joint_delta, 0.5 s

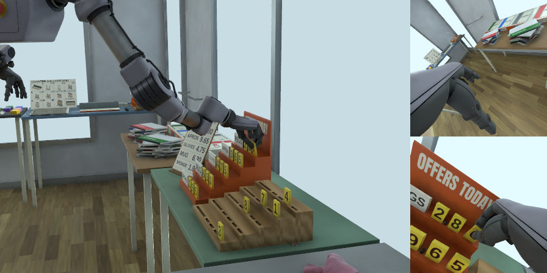R joints -6 34 71 -29 -40 92, 434 -645 203, 26 -26 -93, 47 -81 35, 0, tips 15 40 124, 21 56 125, 5 55 125, -12 43 56, -28 40 51. L joints 24 24 90 24 -77 0, 592 425 346, 0 0 -100, -100 0 0, 96, tips 15 12 123, 26 -105 124, 5 -106 125, -16 -106 122, -40 -102 103. Torso joints 715. Base. Camera -1168 -868 547, 95 24 -19, 24 -97 -2

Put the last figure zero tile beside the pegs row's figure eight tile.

R565500485662432304499t508542475i498479490m500479488r500500500l500500500 B500500500
